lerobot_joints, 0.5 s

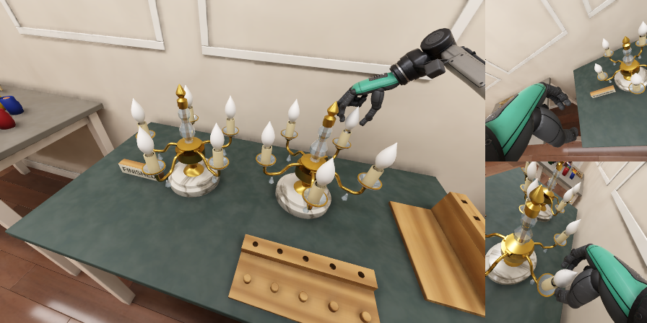R joints 99 61 -74 46 114 -87 -63, 577 -478 252, -2 3 -100, 63 78 1, 40, tips 15 19 124, 24 74 125, 6 75 125, -10 40 65, -22 39 58. L joints 123 61 -74 86 90 -92 14, 536 326 462, 0 0 -100, -98 21 0, 43, tips 15 -18 124, 24 -76 125, 6 -76 125, -10 -40 66, -21 -39 59. Torso joints 218. Base. Head -14 32. Camera 155 -22 517, 73 -21 -65, -24 -97 4
{"right_j1.pos": 99.2, "right_j2.pos": 60.6, "right_j3.pos": -74.1, "right_j4.pos": 46.3, "right_j5.pos": 113.8, "right_j6.pos": -86.8, "right_j7.pos": -63.0, "right_grip.pos": 42, "right_thumb_x.pos": 14.7, "right_thumb_y.pos": 19.5, "right_thumb_z.pos": 124.1, "right_index_x.pos": 23.8, "right_index_y.pos": 74.2, "right_index_z.pos": 125.2, "right_middle_x.pos": 6.4, "right_middle_y.pos": 74.6, "right_middle_z.pos": 125.0, "right_ring_x.pos": -10.0, "right_ring_y.pos": 40.3, "right_ring_z.pos": 65.5, "right_little_x.pos": -21.8, "right_little_y.pos": 39.4, "right_little_z.pos": 57.5, "left_j1.pos": 123.4, "left_j2.pos": 61.3, "left_j3.pos": -73.7, "left_j4.pos": 85.5, "left_j5.pos": 90.4, "left_j6.pos": -92.4, "left_j7.pos": 14.1, "left_grip.pos": 45, "left_thumb_x.pos": 15.1, "left_thumb_y.pos": -17.6, "left_thumb_z.pos": 124.4, "left_index_x.pos": 23.9, "left_index_y.pos": -75.9, "left_index_z.pos": 125.2, "left_middle_x.pos": 6.0, "left_middle_y.pos": -76.3, "left_middle_z.pos": 125.1, "left_ring_x.pos": -9.8, "left_ring_y.pos": -40.4, "left_ring_z.pos": 65.9, "left_little_x.pos": -21.0, "left_little_y.pos": -39.4, "left_little_z.pos": 59.3, "t1.pos": 218.5, "forward.pos": 0.0, "left.pos": 0.0, "turn_left.pos": 0.0, "pan.pos": -14.4, "tilt.pos": 31.9}

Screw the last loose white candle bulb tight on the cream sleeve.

{"right_j1.pos": 98.9, "right_j2.pos": 61.9, "right_j3.pos": -74.1, "right_j4.pos": 48.6, "right_j5.pos": 113.7, "right_j6.pos": -85.4, "right_j7.pos": -61.5, "right_grip.pos": 32, "right_thumb_x.pos": 14.7, "right_thumb_y.pos": 24.5, "right_thumb_z.pos": 124.1, "right_index_x.pos": 23.8, "right_index_y.pos": 70.2, "right_index_z.pos": 125.2, "right_middle_x.pos": 6.4, "right_middle_y.pos": 69.6, "right_middle_z.pos": 125.0, "right_ring_x.pos": -10.0, "right_ring_y.pos": 39.8, "right_ring_z.pos": 65.3, "right_little_x.pos": -20.8, "right_little_y.pos": 39.3, "right_little_z.pos": 59.3, "left_j1.pos": 123.4, "left_j2.pos": 61.3, "left_j3.pos": -73.7, "left_j4.pos": 85.6, "left_j5.pos": 90.4, "left_j6.pos": -92.4, "left_j7.pos": 14.1, "left_grip.pos": 45, "left_thumb_x.pos": 15.1, "left_thumb_y.pos": -17.8, "left_thumb_z.pos": 124.4, "left_index_x.pos": 23.8, "left_index_y.pos": -75.5, "left_index_z.pos": 125.1, "left_middle_x.pos": 5.6, "left_middle_y.pos": -76.4, "left_middle_z.pos": 125.1, "left_ring_x.pos": -9.9, "left_ring_y.pos": -40.4, "left_ring_z.pos": 65.7, "left_little_x.pos": -21.6, "left_little_y.pos": -39.3, "left_little_z.pos": 59.4, "t1.pos": 218.5, "forward.pos": -0.1, "left.pos": -0.2, "turn_left.pos": 0.0, "pan.pos": -14.3, "tilt.pos": 31.9}
